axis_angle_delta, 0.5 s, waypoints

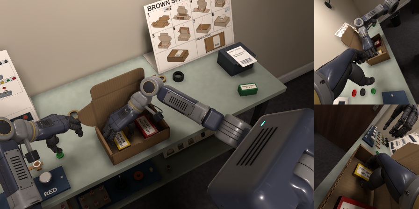R 579 74 828, 0 16 -99, 0 99 16, 51, tips 13 12 124, 21 77 125, 4 78 125, -13 77 122, -27 74 110. L 571 242 952, 5 -20 -98, -22 95 -21, 62, tips 15 -8 124, 21 -85 125, 4 -85 125, -12 -86 122, -28 -88 109. Base. Camera -47 258 1758, 57 -31 -76, -50 -87 -2

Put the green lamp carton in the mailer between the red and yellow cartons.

right position: -0.5 -1.6 8.2; rotation: -0.24 0.11 -0.96 2.1; gripper: 4.9; thumb: 0.1 0.3 0.0; index: 0.0 0.1 0.0; middle: 0.0 0.0 0.0; ring: 0.0 0.2 0.0; little: 0.0 0.7 0.0
left position: 0.0 0.0 0.0; gripper: 6.2; thumb: 0.0 0.0 0.0; index: 0.0 0.1 0.0; middle: 0.0 0.0 0.0; ring: 0.0 0.0 0.0; little: 0.0 0.0 0.0
base: 0.0 0.0 0.0
